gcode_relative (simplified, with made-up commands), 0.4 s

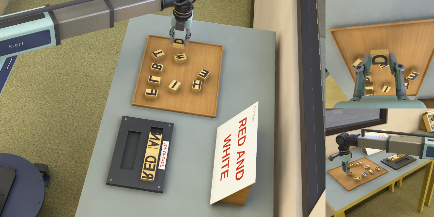R 697 436 69, 0 0 -100, 100 -4 0, 41. Camera 770 -988 1439, -5 62 -78, 99 15 6

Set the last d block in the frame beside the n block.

G91 G1 X-4.2 Y-85.7 Z5.5 A0.1 B0.0 C0.4 S25.9
